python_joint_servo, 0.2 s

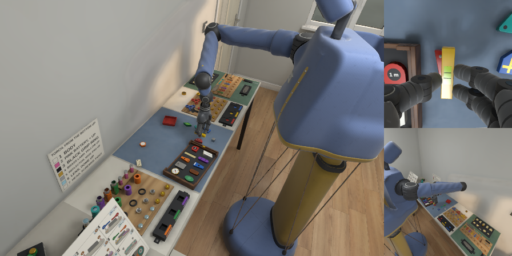R joints 83 35 -109 124 -74 -18 -69, 540 -122 895, 0 0 -100, -40 -92 0, 13, tips 0 -19 177, 15 16 178, -15 17 178. Torso joints 841. Base. Camera 520 1071 1901, 5 -77 -63, -99 -13 7
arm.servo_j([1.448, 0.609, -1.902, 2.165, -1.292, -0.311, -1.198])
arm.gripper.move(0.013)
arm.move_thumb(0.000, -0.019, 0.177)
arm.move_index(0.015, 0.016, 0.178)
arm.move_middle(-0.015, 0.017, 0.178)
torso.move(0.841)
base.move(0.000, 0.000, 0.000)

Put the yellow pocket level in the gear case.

arm.servo_j([1.445, 0.486, -1.883, 2.093, -1.299, -0.286, -1.141])
arm.gripper.move(0.000)
arm.move_thumb(0.000, -0.015, 0.175)
arm.move_index(0.015, 0.012, 0.177)
arm.move_middle(-0.015, 0.013, 0.177)
base.move(0.000, 0.000, 0.001)
